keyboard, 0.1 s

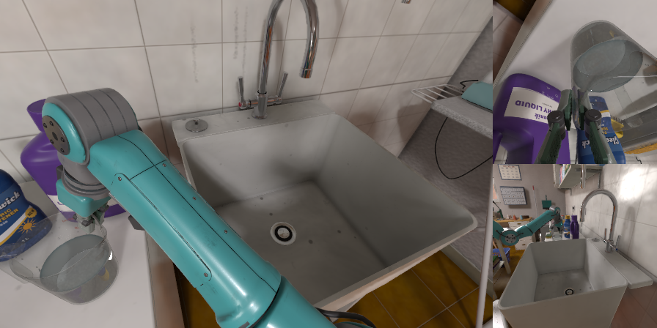R -256 368 235, -39 92 4, -36 -11 -93, 7. Camera 1222, 4 67 74, 100 -6 0

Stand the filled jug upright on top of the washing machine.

> s1 z40
